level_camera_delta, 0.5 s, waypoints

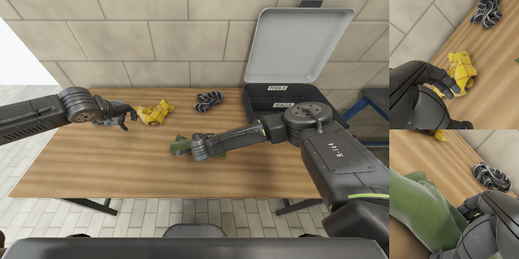R 8 579 347, 0 100 6, -2 -6 100, 51, tips 17 8 105, 17 73 106, 3 72 105, -10 72 102, -23 69 92. L -249 420 357, 0 100 0, -26 0 -97, 40, tips 12 -13 104, 20 -65 105, 5 -65 105, -8 -34 56, -18 -33 50. Base. Head 0 52. Camera 602, 0 79 61, 100 0 0

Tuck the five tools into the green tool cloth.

R499481500500500500485t499534491i500482498m500487498r500496500l500499500 L500500500500500500501t500500500i500500500m500500500r500500499l500500500 B500500500
